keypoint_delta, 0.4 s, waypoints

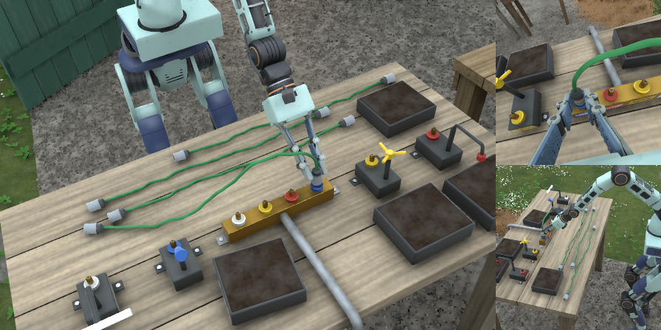R 75 808 784, 32 70 -64, -90 1 -44, 23. Base. Camera 900, -6 71 71, 100 9 0

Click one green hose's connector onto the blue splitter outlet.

R500516500481501492518501510 B500500500
